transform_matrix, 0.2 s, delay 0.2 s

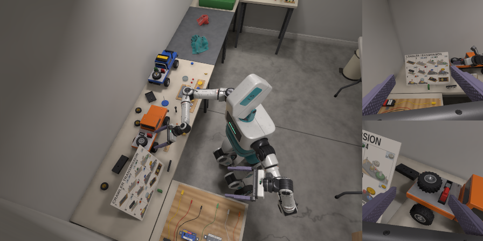R 651 -178 995, 82 -23 -52, -27 -96 0, 120. L 364 366 1308, 82 -48 -30, -50 -86 1, 128. Base. Camera 634 659 2441, -12 -54 -84, -95 32 -7
right matrix: 0.498 -0.272 0.823 0.651 -0.140 -0.962 -0.233 -0.178 0.856 0.000 -0.518 0.995; gripper: 0.120
left matrix: 0.261 -0.503 0.824 0.364 -0.139 -0.864 -0.483 0.366 0.955 0.012 -0.295 1.308; gripper: 0.128
base: 0.000 0.000 0.000

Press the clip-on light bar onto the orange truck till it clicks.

right matrix: 0.502 -0.395 0.770 0.593 -0.217 -0.919 -0.329 -0.090 0.837 -0.002 -0.547 0.952
left matrix: 0.262 -0.502 0.824 0.364 -0.138 -0.865 -0.483 0.366 0.955 0.012 -0.296 1.307
